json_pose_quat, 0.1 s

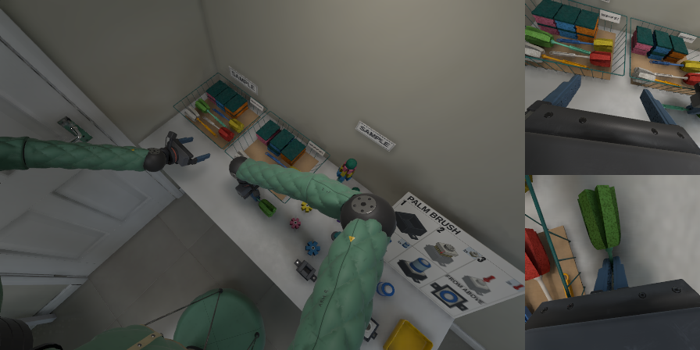R 687 56 25, -12 -32 -94, -94 34 0, 6. L 750 356 149, 77 -28 -57, -34 -94 0, 107. Base. Camera 399 -142 1040, 36 20 -91, 43 -90 -3
{"right": {"position": [0.687, 0.056, 0.025], "rotation": [0.144, 0.564, -0.807, 0.100], "gripper": 0.006}, "left": {"position": [0.750, 0.356, 0.149], "rotation": [0.081, 0.874, -0.153, 0.455], "gripper": 0.107}, "base": [0.000, 0.000, 0.000]}

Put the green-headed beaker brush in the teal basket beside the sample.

{"right": {"position": [0.687, 0.056, 0.054], "gripper": 0.000}}
